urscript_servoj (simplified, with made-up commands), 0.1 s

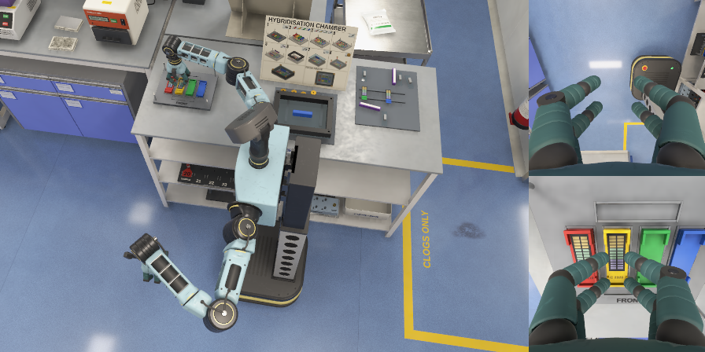R joints 75 62 -67 54 -101 93 -11, 515 -545 62, 0 0 -100, -100 -3 0, 17, tips 19 -17 131, 19 16 131, -19 17 131, -19 -17 131. L joints 117 94 -100 127 -81 105 -56, 339 369 161, 0 0 -100, 0 -100 0, 38, tips 19 27 131, 19 -27 131, -19 -27 131, -19 27 131. Torso joints 664. Base. Camera -55 762 1660, 5 -48 -88, -99 -16 3
right: servoj([1.3005, 1.0859, -1.1708, 0.9494, -1.7679, 1.6241, -0.1985])
right: rq_move(217)
right: set_thumb([0.019, -0.017, 0.131])
right: set_index([0.019, 0.016, 0.131])
right: set_middle([-0.019, 0.017, 0.131])
right: set_ring([-0.019, -0.017, 0.131])
left: servoj([2.0493, 1.6457, -1.7498, 2.2232, -1.4147, 1.8283, -0.9696])
left: rq_move(169)
left: set_thumb([0.019, 0.027, 0.131])
left: set_index([0.019, -0.027, 0.131])
left: set_middle([-0.019, -0.027, 0.131])
left: set_ring([-0.019, 0.027, 0.131])
set_torso([0.664])
set_base([0.000, 0.000, 0.0000])

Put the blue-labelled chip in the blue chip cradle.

right: servoj([1.3403, 1.1851, -1.1459, 1.0984, -1.7476, 1.7170, -0.1493])
left: servoj([2.0499, 1.6469, -1.7490, 2.2250, -1.4142, 1.8290, -0.9689])
left: rq_move(171)
left: set_ring([-0.019, 0.028, 0.131])
set_base([0.000, 0.000, 0.0006])
